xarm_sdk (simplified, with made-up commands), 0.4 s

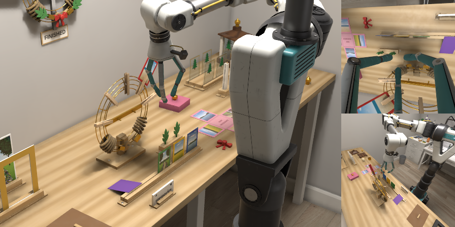R 463 -283 248, 1 -19 -98, 54 83 -16, 30, tips 0 -22 199, 18 11 200, -18 11 199. Base. Camera -356 941 938, 49 -75 -46, -83 -56 2
arm.set_servo_cartesian([462.8, -283.0, 248.2, -171.0, 6.3, 148.0])
arm.set_gripper_position(146)
arm.move_thumb(0.0, -21.5, 199.5)
arm.move_index(18.4, 10.7, 199.8)
arm.move_middle(-18.4, 10.7, 199.3)
base.move(0.0, 0.0, 0.0)

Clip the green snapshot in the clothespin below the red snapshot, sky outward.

arm.set_servo_cartesian([432.3, -222.7, 178.2, -153.3, 15.4, 150.5])
arm.set_gripper_position(145)
arm.move_thumb(0.0, -21.1, 199.5)
arm.move_index(18.5, 10.3, 199.7)
arm.move_middle(-19.0, 10.6, 199.2)
base.move(0.1, 0.1, 0.0)
